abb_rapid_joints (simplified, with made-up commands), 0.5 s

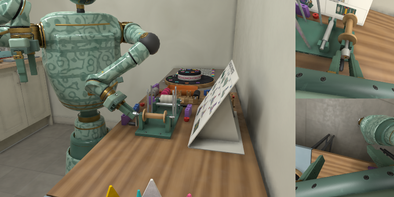R joints 102 64 -77 125 -125 129 -57, 385 -275 281, 1 0 -100, -96 29 0, 110. L joints 93 -3 -124 103 107 -139 32, 435 81 75, 59 56 -59, 70 -71 2, 21. Torso joints 320. Base. Camera 1241 -286 424, -84 46 -30, 48 87 -3
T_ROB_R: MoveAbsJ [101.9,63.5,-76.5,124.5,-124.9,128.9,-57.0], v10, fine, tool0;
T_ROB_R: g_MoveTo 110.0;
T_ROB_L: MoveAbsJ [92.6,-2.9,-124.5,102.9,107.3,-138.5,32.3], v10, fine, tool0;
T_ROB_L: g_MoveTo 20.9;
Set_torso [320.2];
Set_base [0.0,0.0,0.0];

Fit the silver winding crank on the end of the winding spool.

T_ROB_L: MoveAbsJ [93.4,-5.2,-125.6,102.7,109.5,-138.7,34.6], v20, fine, tool0;
T_ROB_L: g_MoveTo 9.8;
Set_base [0.5,0.5,0.1];
